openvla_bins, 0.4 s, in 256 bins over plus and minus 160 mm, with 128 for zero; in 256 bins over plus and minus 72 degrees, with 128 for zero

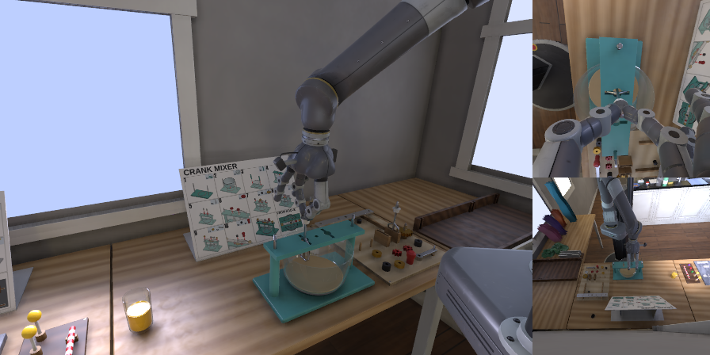R 101 80 709, -4 91 41, -45 -38 81, 0, tips 0 -13 175, 30 95 176, 0 11 178, -30 100 175. Base. Camera 1342, 1 -95 -32

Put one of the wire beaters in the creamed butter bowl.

128 164 140 128 128 128 0 128 128 128 128 128 128 128 128 128 128 128 128 128 128 128
